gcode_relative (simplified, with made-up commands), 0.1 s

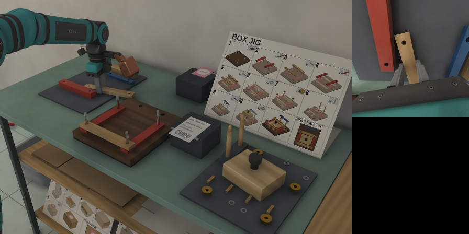R 770 112 24, 0 0 -100, 99 13 0, 29. Base. Camera -252 -759 730, 74 40 -54, 47 -88 -1

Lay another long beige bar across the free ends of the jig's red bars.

G91 G1 X-1.3 Y-2.3 Z15.2 A0.0 B0.1 C-0.3 S0.1
